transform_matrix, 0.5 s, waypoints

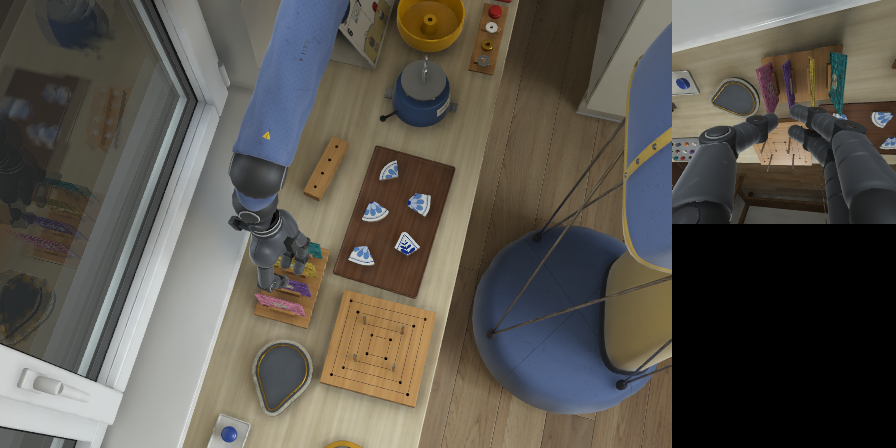R 728 199 179, -13 18 -98, -34 -93 -13, 13, tips 0 -19 177, 15 17 178, -15 17 179. Camera 506 577 1625, 9 -32 -94, -99 -15 -5
matrix: 0.932 -0.340 -0.129 0.728 -0.315 -0.932 0.180 0.199 -0.181 -0.127 -0.975 0.179; gripper: 0.013; thumb: 0.000 -0.019 0.177; index: 0.015 0.017 0.178; middle: -0.015 0.017 0.179

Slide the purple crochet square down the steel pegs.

matrix: 0.992 -0.124 -0.012 0.738 -0.124 -0.992 -0.001 0.200 -0.012 0.002 -1.000 0.152; thumb: 0.000 -0.018 0.177; index: 0.015 0.016 0.178; middle: -0.015 0.016 0.179
